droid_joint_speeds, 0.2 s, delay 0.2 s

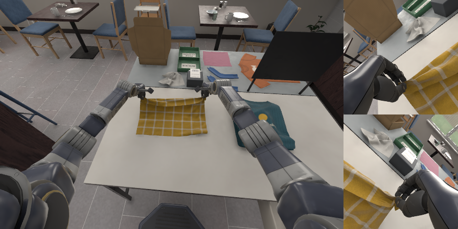R joints 3 62 -42 19 39 -34 -2, 761 -136 925, 10 2 -99, 98 19 11, 0, tips 15 44 121, 21 56 125, 4 57 124, -13 53 122, -28 55 109. L joints 26 54 -59 46 32 -42 19, 716 239 927, 11 0 -99, -99 -1 -11, 0, tips 16 -44 122, 20 -58 125, 4 -57 125, -12 -53 122, -27 -55 109. Torso joints 705. Base. Head 5 52. Camera 111 7 1559, 61 5 -79, 9 -100 0

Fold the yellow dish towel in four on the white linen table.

[-0.01, 0.01, 0.01, -0.03, 0.01, 0.01, -0.02, 1.00, 0.000, 0.000, 0.000, 0.000, 0.000, 0.000, 0.000, 0.000, 0.000, 0.000, 0.000, 0.000, 0.000, 0.000, 0.000, -0.01, 0.00, 0.00, -0.02, 0.01, 0.01, -0.01, 1.00, 0.000, 0.000, 0.000, 0.000, 0.000, 0.000, 0.000, 0.000, 0.000, 0.000, 0.000, 0.000, 0.000, 0.000, 0.000, 0.000, 0.000, 0.000, 0.00, 0.00, 0.00]
